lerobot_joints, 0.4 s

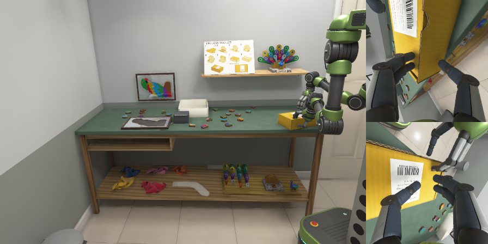R joints -15 20 97 -3 -113 -94, 538 -16 135, -14 58 -80, -28 75 60, 24, tips 0 -21 146, 12 20 147, -12 20 147. L joints -31 -9 115 -5 -96 30, 485 55 63, 77 -1 -63, -63 0 -77, 47, tips 0 32 146, 12 -32 147, -12 -32 146. Torso joints 636. Base. Camera -898 1359 703, 90 -29 -33, -32 -95 -4
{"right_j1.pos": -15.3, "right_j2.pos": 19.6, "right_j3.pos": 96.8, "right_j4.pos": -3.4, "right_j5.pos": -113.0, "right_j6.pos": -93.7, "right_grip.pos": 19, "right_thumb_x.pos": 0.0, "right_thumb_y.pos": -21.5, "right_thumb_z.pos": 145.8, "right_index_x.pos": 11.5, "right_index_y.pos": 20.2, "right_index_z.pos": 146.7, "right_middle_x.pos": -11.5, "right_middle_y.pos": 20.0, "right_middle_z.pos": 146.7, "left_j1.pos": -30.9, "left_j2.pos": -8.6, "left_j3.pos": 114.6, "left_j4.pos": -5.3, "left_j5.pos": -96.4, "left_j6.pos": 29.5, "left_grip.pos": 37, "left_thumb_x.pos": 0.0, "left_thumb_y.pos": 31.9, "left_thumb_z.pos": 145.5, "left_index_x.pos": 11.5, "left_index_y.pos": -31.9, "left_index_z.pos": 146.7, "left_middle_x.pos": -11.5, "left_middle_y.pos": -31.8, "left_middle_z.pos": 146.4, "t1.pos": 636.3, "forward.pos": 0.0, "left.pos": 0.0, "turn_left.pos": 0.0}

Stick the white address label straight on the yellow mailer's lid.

{"right_j1.pos": -15.4, "right_j2.pos": 16.2, "right_j3.pos": 97.5, "right_j4.pos": -2.7, "right_j5.pos": -111.5, "right_j6.pos": -93.3, "right_grip.pos": 19, "right_thumb_x.pos": 0.0, "right_thumb_y.pos": -21.2, "right_thumb_z.pos": 145.7, "right_index_x.pos": 11.5, "right_index_y.pos": 19.9, "right_index_z.pos": 146.6, "right_middle_x.pos": -11.5, "right_middle_y.pos": 20.3, "right_middle_z.pos": 146.8, "left_j1.pos": -30.7, "left_j2.pos": -8.4, "left_j3.pos": 114.0, "left_j4.pos": -5.1, "left_j5.pos": -96.8, "left_j6.pos": 29.3, "left_grip.pos": 25, "left_thumb_x.pos": 0.0, "left_thumb_y.pos": 31.7, "left_thumb_z.pos": 145.5, "left_index_x.pos": 11.5, "left_index_y.pos": -25.4, "left_index_z.pos": 145.9, "left_middle_x.pos": -11.5, "left_middle_y.pos": -25.4, "left_middle_z.pos": 145.7, "t1.pos": 636.0, "forward.pos": 0.0, "left.pos": 0.0, "turn_left.pos": 0.0}
